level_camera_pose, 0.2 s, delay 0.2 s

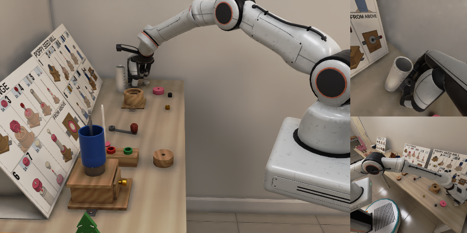R -180 597 1469, -17 98 -1, -23 -3 97, 14, tips 24 41 154, 24 92 157, 9 62 105, -14 57 93, -30 55 84. Base. Camera 606, 1 45 89, 100 -2 0
R455649617483598499477497597014t500500500i500500500m500500500r500500500l500500500 B500500500

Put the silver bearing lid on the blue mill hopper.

R455649617483598499477497597009i501494500
